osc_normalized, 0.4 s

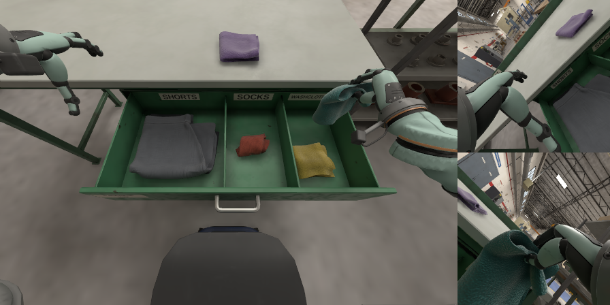R 558 -318 268, 72 2 -69, 69 2 72, 5, tips 12 29 104, 18 45 106, 2 47 106. L 490 266 336, 9 0 -100, -100 -2 -9, 81, tips 13 31 89, 18 -110 90, 3 -110 91. Base. Head 0 45. Camera 245 0 549, 42 0 -91, 0 -100 0

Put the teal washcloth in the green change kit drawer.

[-0.244, 0.003, -0.118, 0.001, 0.178, -0.039, 1.00, 0.005, 0.006, -0.004, -0.001, -0.006, -0.003, 0.000, 0.000, 0.000, 0.000, 0.000, 0.000, 0.000, 0.000, 0.000, -1.00, 0.000, 0.000, 0.000, 0.000, 0.000, 0.000, 0.000, 0.000, 0.000, 0.000, 0.000, 0.000, 0.000, 0.000]
